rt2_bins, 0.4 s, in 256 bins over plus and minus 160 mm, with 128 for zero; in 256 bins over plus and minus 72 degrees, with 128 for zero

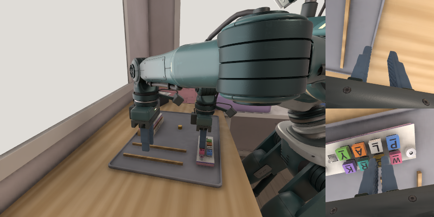R 302 44 55, 0 0 -100, 11 99 0, 8. L 473 177 122, 0 0 -100, 12 99 0, 28. Base. Camera 376 629 390, 11 -94 -33, -99 -12 0

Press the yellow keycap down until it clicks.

0 139 101 140 128 128 105 184 128 128 128 128 128 128 191 128 128 128
